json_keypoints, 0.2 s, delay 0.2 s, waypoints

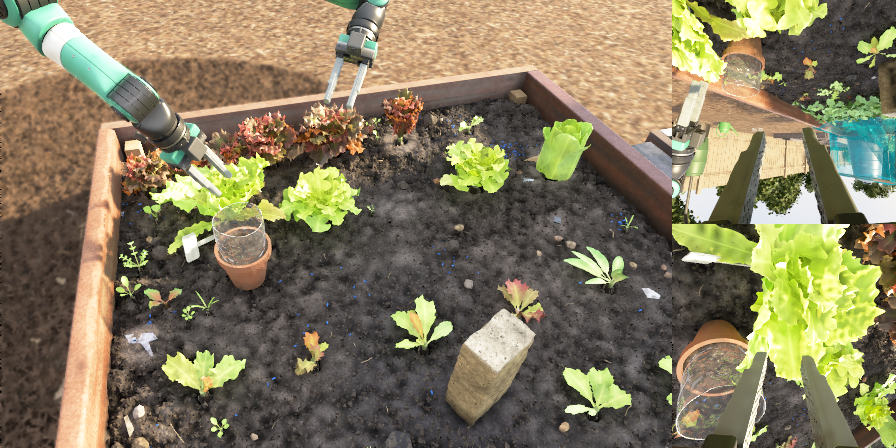R 154 -110 372, 26 37 -89, -3 93 38, 34. L 313 106 495, 12 -86 -50, 97 21 -13, 36. Base. Camera 719 -665 1000, -34 63 -70, 88 47 0
{"right": {"points": [122.8, -154.6, 479.6, 154.4, -135.0, 362.4, 153.1, -85.4, 382.5]}, "left": {"points": [298.6, 209.2, 555.0, 340.3, 112.2, 491.5, 286.1, 100.4, 498.7]}, "base": [0.0, 0.0, 0.000]}

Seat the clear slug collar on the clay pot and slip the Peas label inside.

{"right": {"points": [97.9, -173.7, 460.3, 137.6, -165.3, 344.2, 99.4, -127.9, 346.2]}, "left": {"points": [297.2, 209.3, 554.5, 340.5, 112.4, 491.9, 286.3, 100.2, 498.3]}, "base": [0.1, 0.0, 0.001]}
